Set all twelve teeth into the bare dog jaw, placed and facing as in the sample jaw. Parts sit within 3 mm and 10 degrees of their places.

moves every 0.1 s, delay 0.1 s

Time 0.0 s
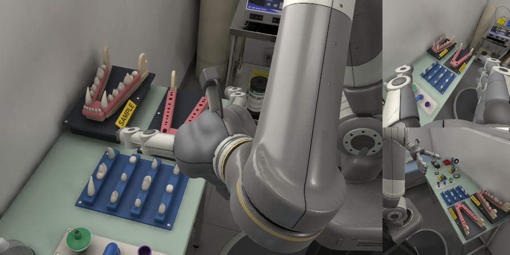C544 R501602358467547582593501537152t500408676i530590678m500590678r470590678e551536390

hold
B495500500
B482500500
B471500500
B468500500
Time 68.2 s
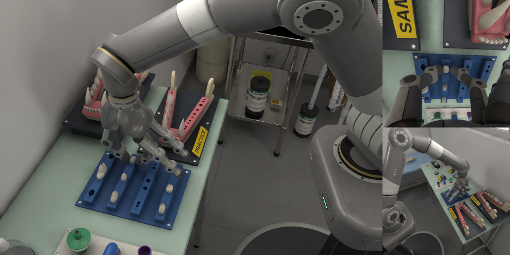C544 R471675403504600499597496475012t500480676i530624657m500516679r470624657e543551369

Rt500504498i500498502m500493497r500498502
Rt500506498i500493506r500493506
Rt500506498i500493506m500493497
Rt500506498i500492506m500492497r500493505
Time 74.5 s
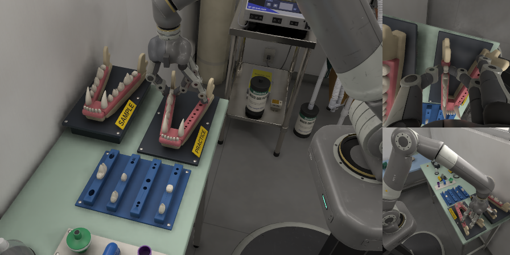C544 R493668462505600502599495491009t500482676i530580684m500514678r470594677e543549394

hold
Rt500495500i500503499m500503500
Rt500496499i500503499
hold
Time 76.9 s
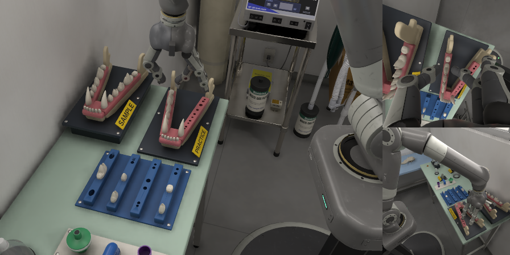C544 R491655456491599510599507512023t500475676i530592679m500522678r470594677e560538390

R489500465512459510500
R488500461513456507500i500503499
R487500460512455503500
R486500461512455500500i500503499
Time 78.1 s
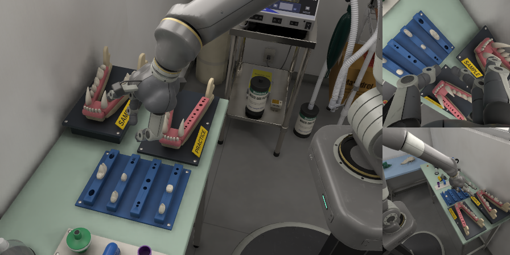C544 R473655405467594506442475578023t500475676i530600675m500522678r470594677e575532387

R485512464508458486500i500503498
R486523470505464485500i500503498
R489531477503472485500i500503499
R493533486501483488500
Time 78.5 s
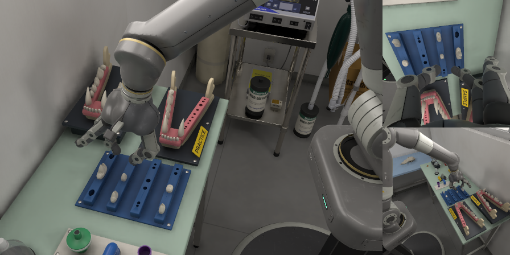C544 R468664391487599502406487533023t500475676i530598677m500522678r470594677e558539384

R497530493500492492500
R500520498500497497500i500502498
R500510500i500502498
R500504500500500500500i500502498
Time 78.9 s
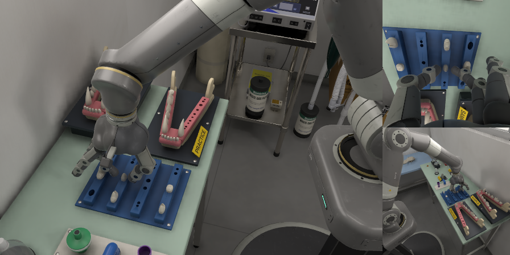C544 R467674390494600502403493525023t500475676i530600674m500522678r470594677e550544384

Ri500501499
Ri500498501
hold
hold
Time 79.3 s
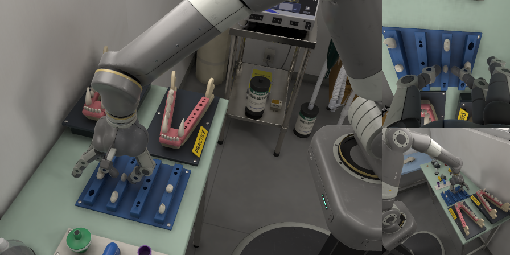C544 R467674390494600502403494525023t500475676i530600674m500522678r470594677e549544384

hold
R500501500t500504500i500525482m500496500r500530480
hold
Rt500504500m500495500
Rt500504500i500508494m500495500
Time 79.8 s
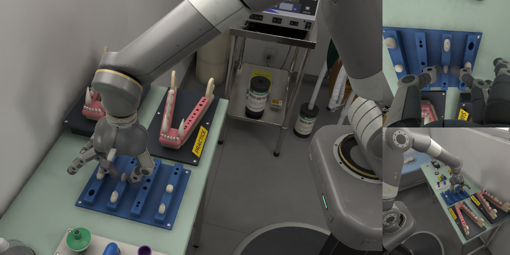C544 R467674390494600502403494525017t500478676i530620660m500519678r470620661e549544384

Rt500504500m500495500
Rt500504500m500495500
Rt500504500m500495500
Rt500504500m500495500
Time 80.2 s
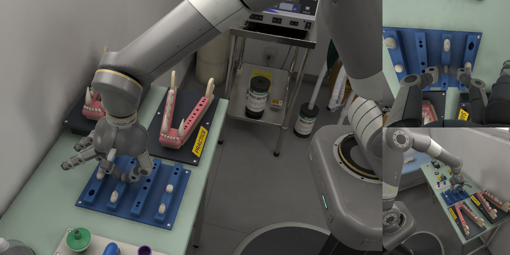C544 R467674389494600502403494525007t500482676i530625657m500513678r470624657e549544384

Rt500502499i500499501m500496498r500499501
Rt500505498i500496504m500491496r500497503
Rt500507497i500492507m500487494r500493506
Ri500492507r500492506
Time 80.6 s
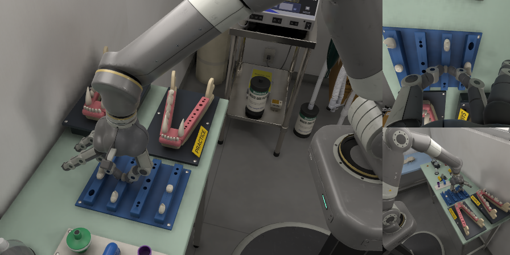C544 R467674389494600502403494525005t500483676i530621660m500512678r470621660e549544384

Rt500509497i500492507m500487495r500492506
Ri500491507m500487494r500492506
Ri500493505m500486494r500492505
Ri500494504r500492505
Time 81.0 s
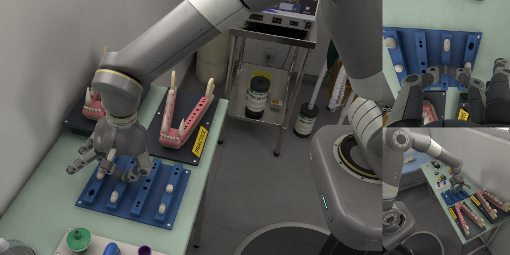C544 R467674389494600502403494525004t500484676i530611668m500512678r470611667e549544384

R501497500r500492505
R501491500i500497502r500492505
R500478500i500496502r500492504
R500464500500500501500r500491504
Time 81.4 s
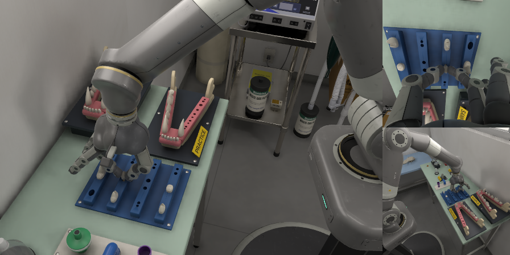C544 R467670389494600502403494525004t500484676i530606671m500512678r470601673e552543384

R501454501500502503500
R503450502499506506500t500509496i500496502r500496502
R507457506498514510500
R511468510497523513500i500495502
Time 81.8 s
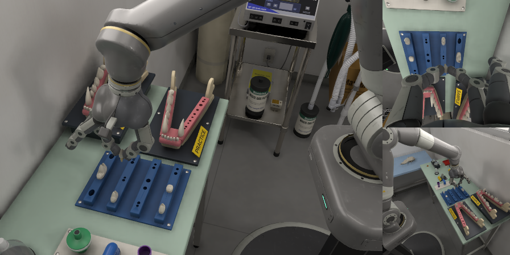C544 R469650391484599501408485536004t500484675i530601674m500512678r470595676e567535385

R514483513494531514500
R516494515490538514500i500496502
R518499517488542511500i500496502
R519500518486543507500
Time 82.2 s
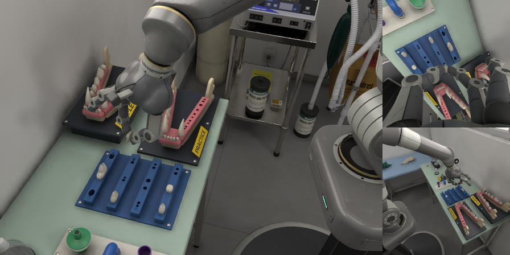C544 R475645398466594503445478581004t500484675i530597676m500512678r470595676e584530387

R518500518485543503500
R517500518485544500500
R517500518485544499500
R517500518486544499500
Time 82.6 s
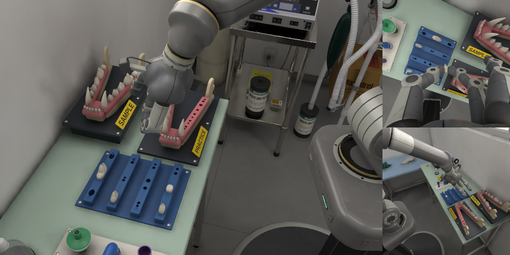C544 R483645405466594504509499600004t500484675i530595676m500512678r470595676e590529389

R517500519486544500500
R517500518486544500500
R518500518487545500500
R517500518488545499500
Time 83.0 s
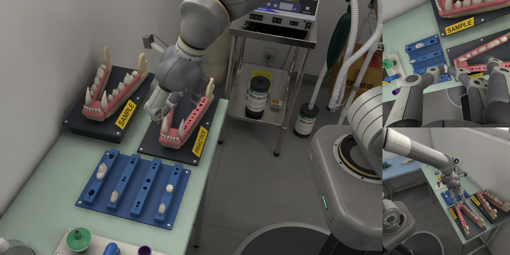C544 R491645414469595506569518570004t500484675i530595677m500512678r470595676e595529390

R517500518488544498500
R516500518488545495500
R516503518489545491500
R514508518489543487500
